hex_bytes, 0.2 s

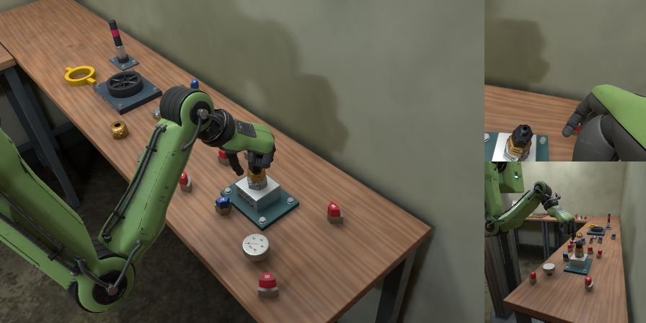R -33 582 645, -4 99 16, 97 0 23, 24, tips 9 20 124, 16 74 125, 6 44 66, -10 41 59. Camera 1598, -6 66 75, 100 9 0

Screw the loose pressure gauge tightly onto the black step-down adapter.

5FB77682F7E075E8DD8C88127CB8028008367FF8007FF8288017F8825
